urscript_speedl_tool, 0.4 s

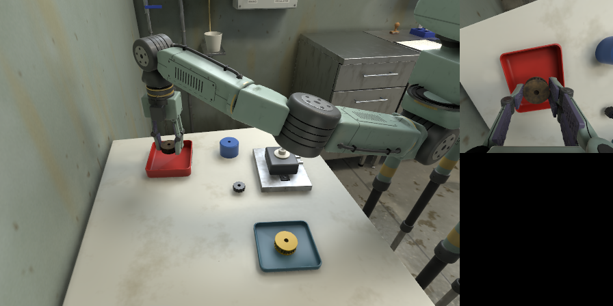R -165 413 593, 0 100 0, 99 0 -11, 44. Base. Camera 1340, 1 60 80, 100 -1 0

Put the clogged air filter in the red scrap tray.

speedl(in_tool([0.028, -0.011, 0.086, 0.00, 0.00, 0.00]), a=5)
rq_move(167)
set_base([0.000, 0.000, 0.000])
